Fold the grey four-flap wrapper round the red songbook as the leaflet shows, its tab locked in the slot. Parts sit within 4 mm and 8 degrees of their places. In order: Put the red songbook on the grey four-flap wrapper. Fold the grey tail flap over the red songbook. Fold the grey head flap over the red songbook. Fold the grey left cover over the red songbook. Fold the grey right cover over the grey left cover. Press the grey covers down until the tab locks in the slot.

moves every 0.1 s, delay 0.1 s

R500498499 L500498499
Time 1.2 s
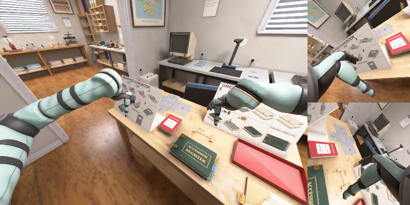C537 R564587336500600500513500599081t513490603i518589604m503590605e616533261 L467583346500600500487500401081t513510603i518411604m503411605e398561296

R499499498
R495501497499500503500
R490503495497501508500
R483505492496501513500
R477506488494502517500
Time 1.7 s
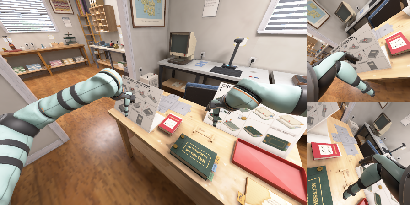C537 R562588335494600498514503599081t513490603i518589604m503590605e616534261 L468583346500600500487500401081t513510603i518411604m503411605e398561297

R471505486492503522500
R466503483490504528500
R462499481487506533500
R460493480485508537500
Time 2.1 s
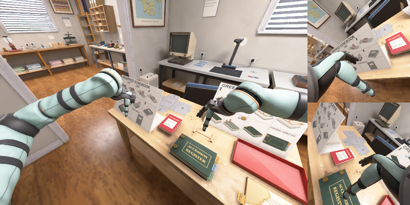C537 R548591328462592487515520597081t513490603i518589604m503590605e618540261 L468583346500600500487500401081t513510603i518411604m503411605e398561297

R460484480482510541500e507523496
R463475482479513544500e508525494
R470466486475516547500e508527492
R480457491471518550500e508530489
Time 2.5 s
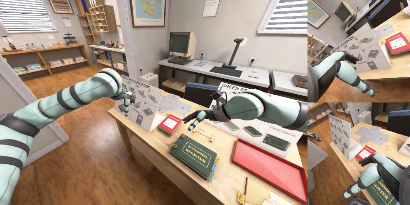C537 R530583320415548478507552585081t513490603i518589604m503590605e621550260 L467583346500600500487500401081t513510603i518411604m503411605e398561297

R493452499468520552500e509531486
R508452506465521554500e508532484
R524454514462522555500e508533480
R540460520461523555500e507532477
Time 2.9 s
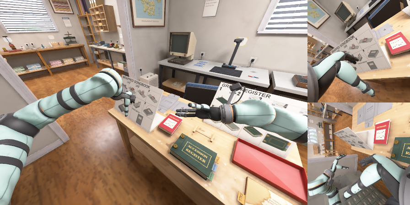C537 R526561320405468503474581553081t513490603i518589604m503590605e625561253 L467583346500600500487500401081t513510603i518411604m503411605e398561297

R554472521459523555500e507531474
R564487521457522555500
R569503518457522553500
R571518511457522552500e504522467
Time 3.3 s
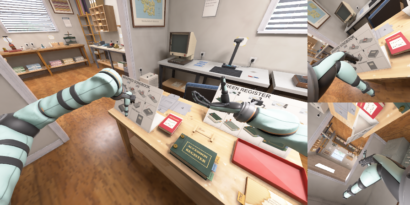C537 R550548332463433564424561521081t513490603i518589604m503590605e629572242 L467583346500600500487500401081t513510603i518411604m503411605e398561297

R567531501458522551500e502522467
R560542491459521548500e502517466
R551547482460520545500e501513467
R542549473461519542500e500509467 L499499499
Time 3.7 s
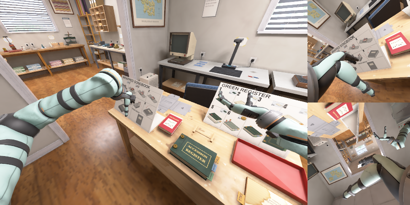C537 R581563335525485596404507527081t513490603i518589604m503590605e631579226 L467583346500600500487500401081t513510603i518411604m503411605e397561297

R531548464462518539500e500505467
R521543458464516536500e499502470
R512537455466515532500e499499472
R506531453468514527500e499495475
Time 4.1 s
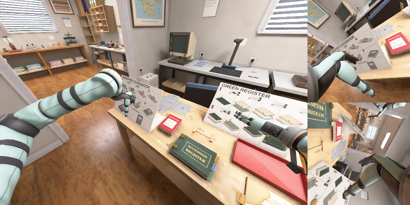C537 R596586320535557574421476556081t513490603i518589604m503590605e631582211 L467583346500600500487500401081t513510603i518411604m503411605e397561297

R500524454471512523500e499493478
R497519456474510521500e498492481
R495513459476508517500e499491483
R494508463479507514500e499491487
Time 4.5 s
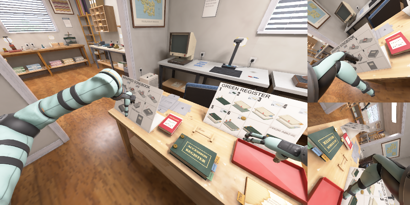C537 R597599299517592536442480579081t513490603i518589604m503590605e630580200 L467583347500600500487500401081t513510603i518411604m503411605e398561297

R494505469483505511500e500490488
R494503475486504509500e500491491
R495500481489503506500e501493493
R497499487493502504500e500495497
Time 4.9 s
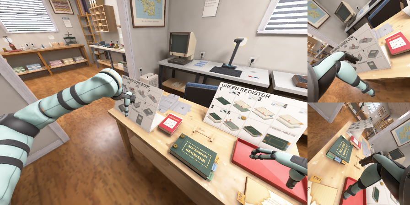C537 R594603284502600510451492587081t513490603i518589604m503590605e629577194 L467583347500600500487500401081t513510603i518411604m503411605e398561297

R498499493
hold
hold
hold
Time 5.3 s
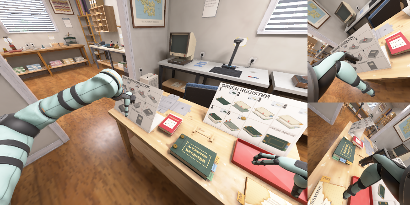C537 R593603281498600503453496588081t513490603i518589604m503590605e629577192 L467583347500600500487500401081t513510603i518411604m503411605e398562297

hold
hold
R499498498
R499497498
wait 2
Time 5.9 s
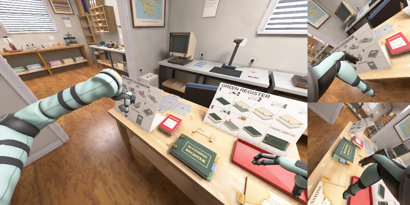C537 R593603281498600503453496588081t513490603i518589604m503590605e629576192 L467583347500600500487500401081t513510603i518411604m503411605e398562297

hold
B505502505
B515507516
B526512527
B536517537
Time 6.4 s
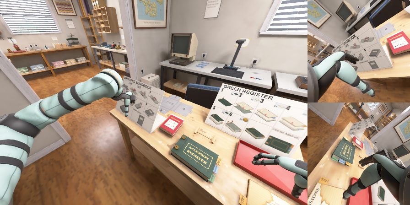C536 R593603282498600504453495588081t513490603i518589604m503590605e628577195 L467583348500600501487500401081t513510603i518411604m503411605e397562300

B544522545
R497499503499500500500 B550525552
R498498500 B554527556
B556527558
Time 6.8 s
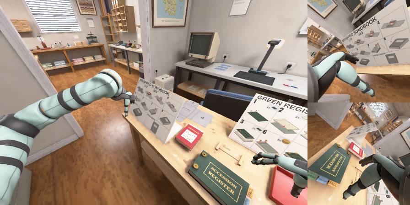C537 R593603281498600503453496588081t513490603i518589604m503590605e628576193 L467584347500600500487500401081t513510603i518411604m503411605e397562297

B555527557
B551526553
B545522547
B537518539
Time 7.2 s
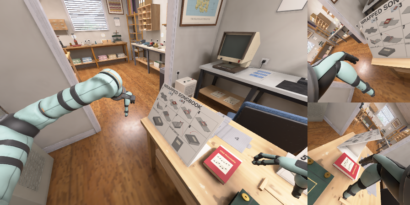C537 R593603280498600503453497588081t513490603i518589604m503590605e628576191 L467584346500600499487499401081t513510603i518411604m503411605e397561296

B528514530
B518508518
hold
hold
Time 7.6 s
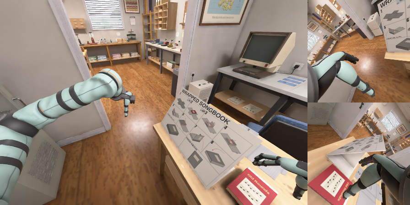C537 R593602279499600503453497588081t513490603i518589604m503590605e630576190 L468584345500600500487500401081t513510603i518411604m503411605e398561295

hold
hold
hold
hold
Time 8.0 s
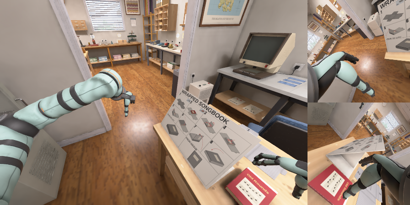C536 R593603281498600503453496588081t513490603i518589604m503590605e628576193 L467583347500600500487500401081t513510603i518411604m503411605e397562298

hold
hold
hold
Rt500499500i500502500
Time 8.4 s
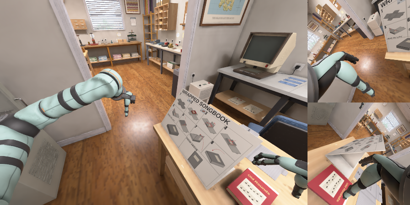C537 R593603280498600503453497588081t513490603i518589604m503590605e629576192 L467583347500600500487500401081t513510603i518411604m503411605e398561297

Rt500494497i500508496m500504498
Rt500486492i500514492m500512493
Rt499483489i500519487m500518488
Rt500485488m500514490
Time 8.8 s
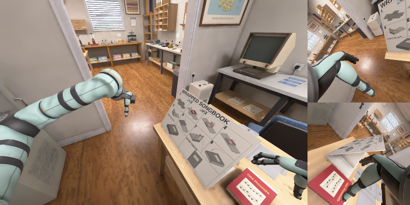C537 R593603281498600503453497588081t513484601i518593602m503594603e629576192 L467583347500600500487500401081t513510603i518411604m503411605e398562297

Ri500511491m500511492
Ri500505495m500506495
hold
hold
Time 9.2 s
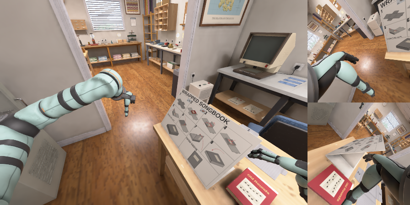C537 R593603281498600503453496588081t513470589i518610591m503609592e629576192 L467583347500600500487500401081t513510603i518411604m503411605e398562297

R499505499
R500516499
R501529499
R501541499
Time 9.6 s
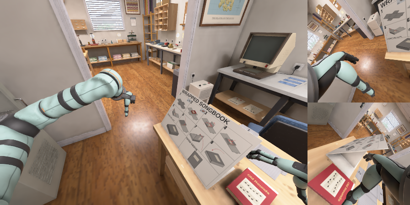C537 R593606280498600503453497588081t513469589i518610590m503611591e628578192 L467583347500600500487500401081t513510603i518411604m503411605e398562297

R500540499
R500529499500501500500e490523497
R500517498
R499507498 L499499499
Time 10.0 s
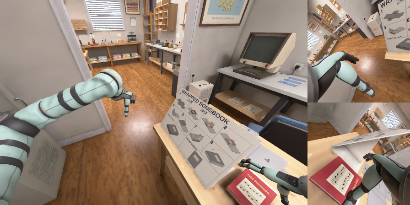C537 R594623281498600503453496588081t513469589i518610590m503611591e624589189 L467583347500600500487500401081t513510603i518411604m503411605e397562297

hold
hold
R500501499
R500513498
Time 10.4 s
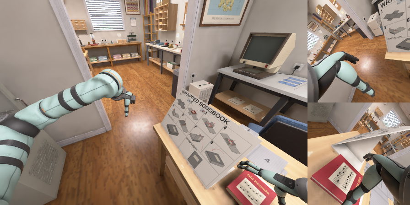C537 R594626280498600503454497589081t513469589i518610590m503611591e623591189 L467584347500600500487500401081t513510603i518411604m503411605e398562297

R500525498
R500524498
R500518498500501499500t500502502i500497502m500497502
R500512499t500503502m500498501
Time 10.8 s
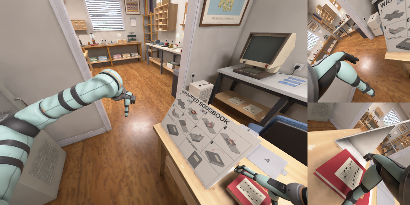C537 R594635280498600503454497589081t513469589i518610590m503611591e620596187 L467584347500600500487500401081t513510603i518411604m503411605e398562297

R499506500t500502502m500498502
Rt500503503i500497502
R500499499t500507505i500494503m500497501
Rt500502502i500497502m500496503
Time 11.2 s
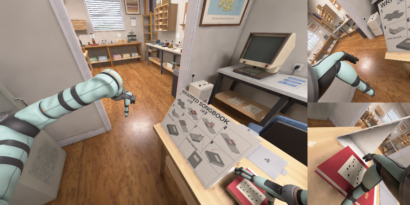C537 R594638280499600503454497589081t513472592i518607592m503609593e618598187 L467584347500600500487500401081t513510603i518411604m503411605e398562297

Rt500506505i500494505m500491507
Rt500507506i500492507m500490509
Rt500508505i500490507m500489508
Rt500502502i500488507m500487507
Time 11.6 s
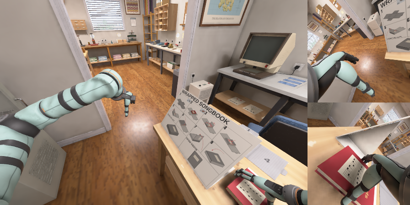C537 R594638280499600503454497589081t513479598i518600598m503600600e618598187 L467584347500600500487500401081t513510603i518411604m503411605e398562297

R499499499t500498498i500496501m500499499
Rt500505502i500493502m500498499
R500500498500500500500t501515505i500491502m500498498
hold
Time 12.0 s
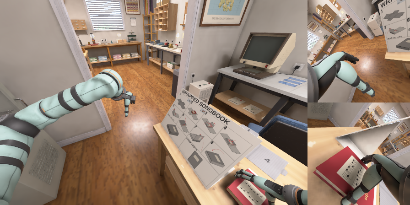C537 R594638280498600503454497589081t513479597i518596600m503596601e618598187 L468584347500600500487500401081t513510603i518411604m503411605e398562297

R500498499t500517506i500487505m500493503
Rm500492503
R499497499
R500497499
R500497499
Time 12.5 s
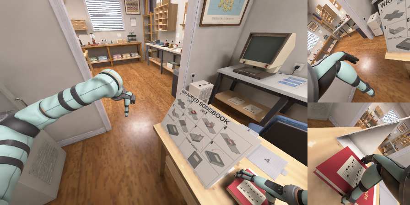C537 R594638280498600503454496589081t513481599i518596600m503595602e618598187 L467584347500600500487500401081t513510603i518411604m503411605e398562297

hold
hold
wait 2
R499495499
R499492499
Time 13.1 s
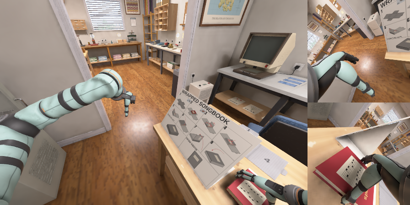C537 R594638280498600503454497589081t513481599i518596600m503595602e618598187 L467584347500600500487500401081t513510603i518411604m503411605e398562297

R499488499e503497502
R499483499e505494503
R499475499e509486504
R499468499e511482504
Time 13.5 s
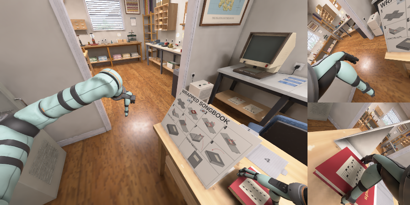C537 R594632280499600503454497589081t513481599i518596600m503595602e620595187 L467583347500600500487500401081t513510603i518411604m503411605e397561297

R499466499
R499468499
R499475500
R499483500t500517505i499489504
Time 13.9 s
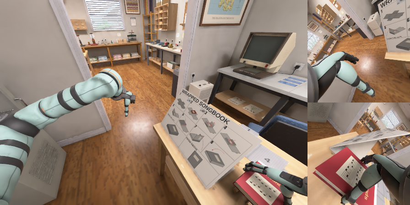C537 R594618280499600503454497589081t513481599i518596600m503595602e624587189 L467583347500600500487500401081t513510603i518411604m503411605e398561297

R499490499
hold
hold
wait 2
R505498506
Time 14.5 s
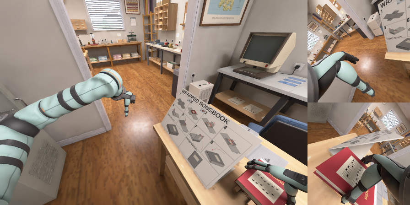C537 R594616280498600503454497589081t513482599i518596600m503596602e626584189 L467583347500600500487500401081t513510603i518411604m503411605e397561297

R511499516
R519500527500499500500
R525501536e508501534
R528501540e506504537
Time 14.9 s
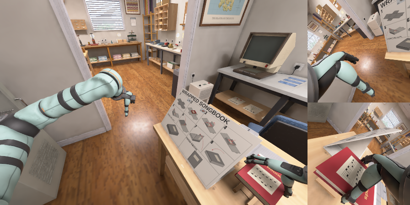C537 R599616287498600502454497589081t513482599i518596600m503596602e628583196 L467583347500600500487500401081t513510603i518411604m503411605e398561297

R529501541501499499500t498516505m501492502e504505540
R529501541
R528502542
R525505542501500500500
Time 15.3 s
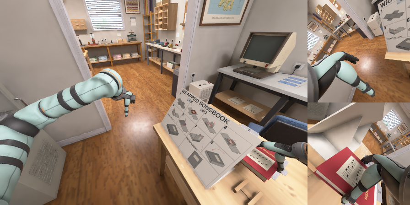C537 R612618305498600502452497588081t512482599i518596600m503596602e630585213 L467583346500600500487500401081t513510603i518411604m503411605e397561297

R522509542
R517515543
R512520543t501517505m500493501
R510522543
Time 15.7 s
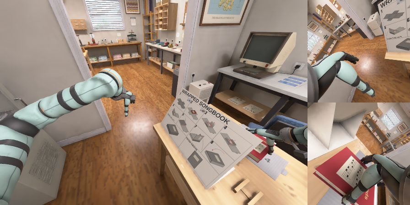C537 R622624324497600502452497588081t512482599i518596600m504595602e626589233 L467583346500600500487500401081t513510603i518411604m503411605e397561297

R509521540501500498500
R506515530
R503508519
R500503509
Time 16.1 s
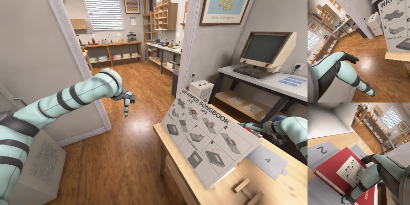C537 R627634341497600502452497587081t513482599i518596600m503596602e617591252 L467583346500600500487500401081t513510603i518411604m503411605e397561296

R499499502
hold
hold
hold
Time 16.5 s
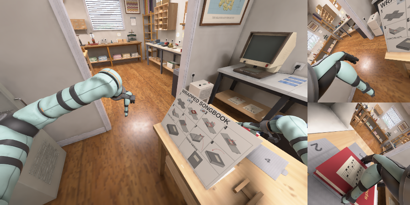C537 R627635344498600503452497588081t513482599i518596600m503596602e615591256 L467583346500600500487500401081t513510603i518411604m503411605e397561296

hold
hold
R498496499
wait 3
R498506499
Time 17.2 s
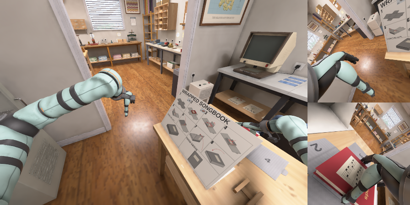C537 R627635344498600503452497588081t513482599i518596600m503596602e615591256 L467583346500600500487500401081t513510603i518411604m503411605e397561296

R498513500
R499511500
R499506499
R498503499
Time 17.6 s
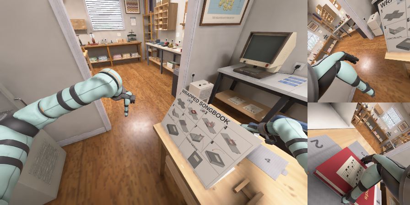C537 R627640345498600503452497588081t513482599i518596600m503596602e613592257 L467583346500600500487500401081t513510603i518411604m503411605e397561296

R499502498
hold
R499500499t503513505i499492503m500494501
Rt500504501i500497501m500498500
